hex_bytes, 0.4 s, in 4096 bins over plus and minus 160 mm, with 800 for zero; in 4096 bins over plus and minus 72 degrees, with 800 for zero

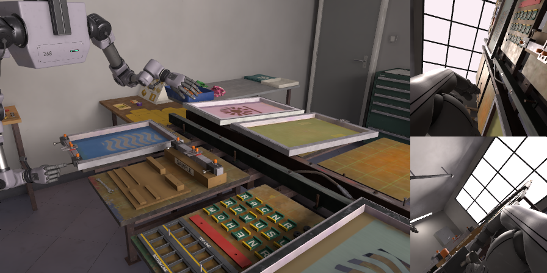R -646 656 1309, 84 -1 54, 52 -30 -80, 6, tips 15 31 124, 22 60 126, 5 44 74, -11 41 66, -27 38 59. L -81 386 1521, 65 74 18, -52 26 82, 96, tips 15 12 123, 26 -105 124, 5 -106 125, -16 -106 122, -40 -102 103. Base. Camera 668, 0 36 93, 100 0 0

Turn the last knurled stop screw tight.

7F67E38037FC804BA4FFF8098A77CD7F07867C58007FF7CC8028037D78067F67DD800800800800800800000800800800800800800800800800800800800800800800800800800
